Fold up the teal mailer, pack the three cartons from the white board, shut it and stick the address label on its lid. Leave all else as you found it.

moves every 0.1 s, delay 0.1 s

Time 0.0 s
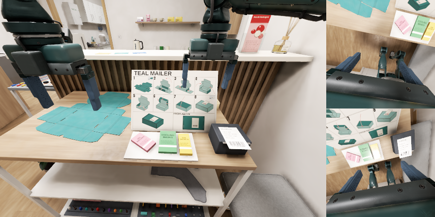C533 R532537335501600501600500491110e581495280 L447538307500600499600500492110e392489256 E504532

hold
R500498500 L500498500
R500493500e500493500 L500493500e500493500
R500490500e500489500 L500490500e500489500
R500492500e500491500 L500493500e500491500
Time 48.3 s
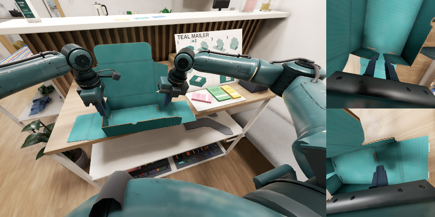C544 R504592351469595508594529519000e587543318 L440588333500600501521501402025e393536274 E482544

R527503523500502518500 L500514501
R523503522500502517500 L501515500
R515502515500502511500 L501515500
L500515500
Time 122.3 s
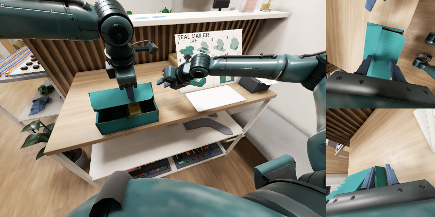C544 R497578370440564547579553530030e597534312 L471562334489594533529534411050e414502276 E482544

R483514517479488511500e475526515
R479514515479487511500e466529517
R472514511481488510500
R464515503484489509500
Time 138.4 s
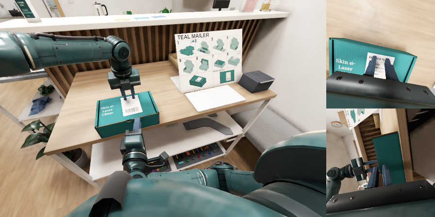C544 R476588321490502599501600499012e551612278 L463586352496599513595500530024e421518285 E482544

R500509508501500500500 L503503491e497494497
R499503505 L506504482e493490494
R500500503 L508504476
R499500504 L509504475
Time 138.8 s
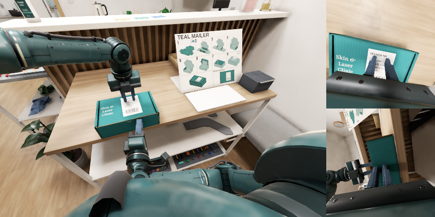C544 R477591324490499599500600501012e554611278 L464586347496599514595500530024e419516284 E482544

R499500505 L508504475
R499500505 L508504475
R499500506 L509504474
R499500506 L508504476e496493495
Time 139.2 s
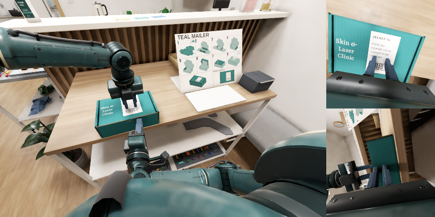C544 R477591325490499599500600501012e554611279 L467587337495599515595500531024e415511281 E482544

L506504484e499495497
R499500503
hold
L501503498
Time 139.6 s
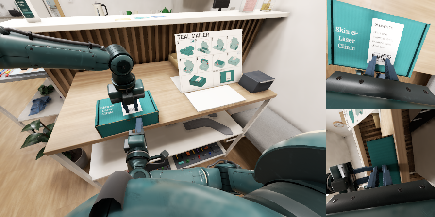C544 R476591325490499599500600501012e554611279 L469586333495599514595500530024e415510280 E482544

R499500502500500500538 L500500498499500499536
R500500501500499500500 L495483499499499499500
R501500499 L487464500499497500500
R502499495500498500500 L475457500
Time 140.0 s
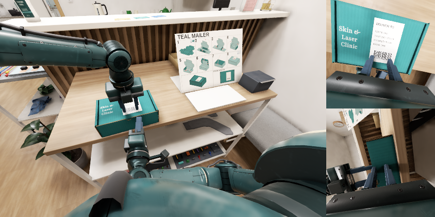C544 R477591325489499599500600501026e554611279 L467582332496599513595500531042e414509279 E482544

R504499489 L465464498e477484479
R508498478500499500500e507502494 L459467497500500500500e475486477
R511497470e506504490 L462470496e477490478
R508498479 L477481497
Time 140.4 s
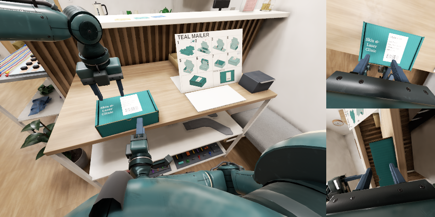C544 R479590318487499599500600501050e557611277 L452566331496599513594500533060e405502271 E482544

R503499492
hold
hold
hold
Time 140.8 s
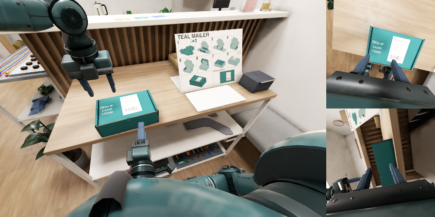C544 R480590315487499599500600501050e558612275 L449563331496599513595500533060e402501267 E482544

hold
hold
hold
hold
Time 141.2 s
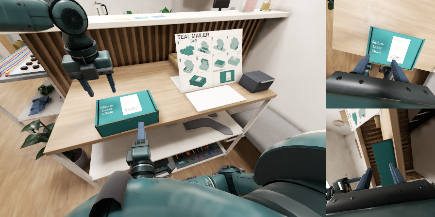C544 R480590315487499599500600501050e558612275 L449563331495599513595500533060e402501267 E482544

hold
hold
hold
hold
